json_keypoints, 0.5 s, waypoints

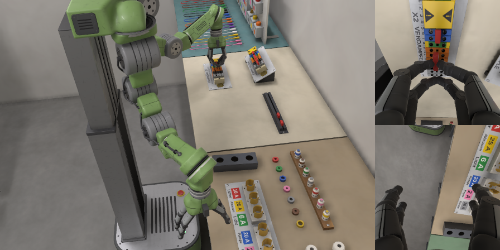R 221 -561 142, 0 0 -100, 98 22 0, 126, tips 18 -74 147, 18 74 147, -18 74 147, -18 -74 147. L 412 412 91, 0 -20 -98, 100 1 0, 2, tips 19 5 144, 18 -13 145, -18 -5 145, -18 3 146. Base. Camera 190 -1174 1057, 2 76 -65, 99 -8 -7
{"right": {"points": [220.6, -561.2, 262.0, 149.3, -576.6, 142.0, 292.0, -545.0, 142.1], "thumb": [18.4, -73.9, 146.7], "index": [18.4, 73.7, 146.7], "middle": [-18.4, 73.7, 146.7], "ring": [-18.4, -73.7, 146.7]}, "left": {"points": [411.2, 435.6, 208.9, 422.7, 411.9, 91.3, 400.5, 411.8, 91.2], "thumb": [18.7, 5.1, 144.0], "index": [18.4, -13.1, 145.2], "middle": [-18.4, -5.0, 144.5], "ring": [-18.4, 3.4, 145.6]}, "base": [0.0, 0.0, 0.000]}

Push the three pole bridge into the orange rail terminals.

{"right": {"points": [220.7, -561.1, 262.1, 149.4, -576.4, 142.0, 292.1, -544.8, 142.3], "index": [18.4, 73.6, 146.7], "middle": [-18.4, 73.6, 146.7], "ring": [-18.4, -73.6, 146.7]}, "left": {"points": [428.4, 434.8, 199.1, 425.3, 411.5, 81.0, 405.4, 411.7, 83.2], "thumb": [18.8, -32.8, 111.1], "index": [18.4, 41.1, 91.8], "middle": [-18.4, 45.9, 87.9], "ring": [-18.4, -49.2, 84.4]}}
